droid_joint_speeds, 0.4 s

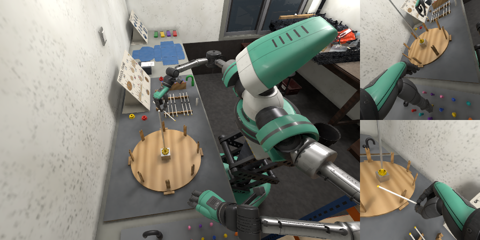R joints 56 80 -43 117 94 -49 10, 507 -229 139, -3 31 -95, 90 43 11, 0, tips 15 37 124, 16 56 125, 6 45 63, -10 42 56, -22 41 51. L joints 66 113 -52 124 130 -59 -49, 379 349 177, 0 1 -100, -57 82 1, 96, tips 15 12 123, 21 -106 124, 4 -106 125, -12 -107 122, -28 -104 102. Torso joints 172. Base. Camera 494 516 826, -8 -68 -73, -99 14 -2

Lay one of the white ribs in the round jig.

[0.68, -1.26, -0.38, -0.64, -0.79, -0.77, -0.14, 1.00, 0.000, 0.000, 0.000, 0.000, 0.000, 0.000, 0.000, 0.000, 0.000, 0.001, 0.004, -0.002, 0.000, 0.000, 0.000, 0.01, 0.01, 0.01, 0.01, 0.00, 0.00, 0.00, 0.00, 0.000, 0.000, 0.000, 0.000, 0.000, 0.000, 0.000, 0.000, 0.000, 0.000, 0.000, 0.000, 0.000, 0.000, 0.000, -0.002, 0.000, 0.000, 0.000]
